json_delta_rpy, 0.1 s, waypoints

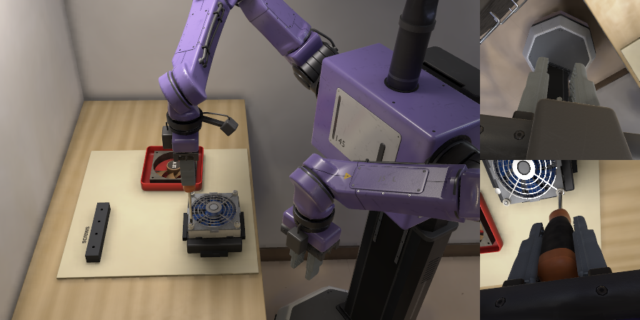R 473 -131 232, -1 0 -100, 44 90 0, 30. L 371 155 184, 0 0 -100, 24 -97 0, 26. Camera 793 625 948, -39 -66 -64, -87 49 2

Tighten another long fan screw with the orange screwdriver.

{"right": {"position": {"x": 1.2, "y": -0.1, "z": 0.2}, "rotation": {"roll": -0.1, "pitch": -0.4, "yaw": 28.6}, "grip": 0.22}, "left": {"position": {"x": 0.5, "y": 0.1, "z": -0.4}}}
